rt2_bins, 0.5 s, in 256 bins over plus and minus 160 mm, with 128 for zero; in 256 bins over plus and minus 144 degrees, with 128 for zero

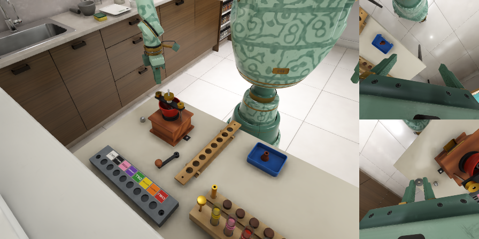R 169 -480 148, -1 0 -100, 89 46 0, 21. L 362 181 308, 0 1 -100, 0 100 1, 110. Base. Camera 917 -271 654, -71 -12 -70, -13 99 -4

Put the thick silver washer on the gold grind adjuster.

0 187 159 186 128 128 132 255 128 128 128 128 128 128 0 128 128 128
